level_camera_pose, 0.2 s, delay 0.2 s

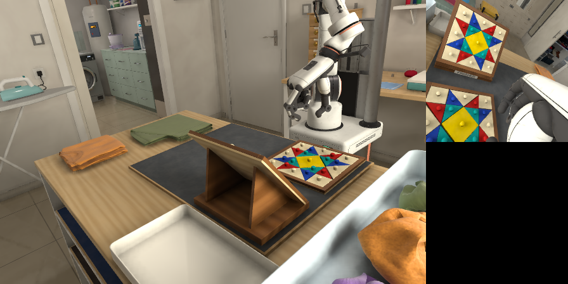R 274 355 931, 0 100 -1, -97 0 -24, 32, tips 22 29 158, 22 103 160, 9 62 105, -14 59 92, -31 57 81. Base. Camera 510, -4 40 92, 99 10 0
R568589483500600499403500476032t500500500i500500500m500500500r500500500l500500500 B500500500

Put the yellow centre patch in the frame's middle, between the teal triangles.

R569582488500600500401500484032t500499501m500500499r500499502l500499503
